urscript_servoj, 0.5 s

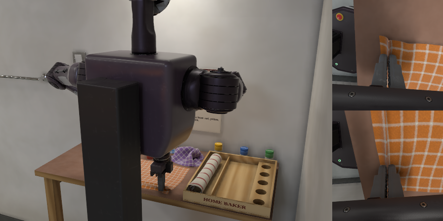R joints 83 -11 -121 98 -61 -11 98, 263 79 14, 0 0 -100, 98 18 0, 2. L joints 75 72 -123 131 -53 -33 59, 235 260 14, -1 0 -100, 99 17 0, 2. Torso joints 830. Base. Camera -709 -536 672, 82 50 -28, 52 -85 0
servoj([1.4483, -0.1854, -2.1146, 1.7169, -1.0720, -0.1950, 1.7057]) # right
rq_move(250) # right
servoj([1.3061, 1.2548, -2.1501, 2.2787, -0.9319, -0.5721, 1.0293]) # left
rq_move(250) # left
set_torso([0.830])
set_base([0.000, 0.000, 0.0000])

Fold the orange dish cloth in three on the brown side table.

servoj([1.4810, -0.1574, -2.0777, 1.7485, -1.0935, -0.1762, 1.7146]) # right
rq_move(247) # right
servoj([1.3464, 1.2778, -2.1175, 2.3138, -1.0060, -0.5419, 1.0695]) # left
rq_move(249) # left
set_base([0.000, 0.000, 0.0002])
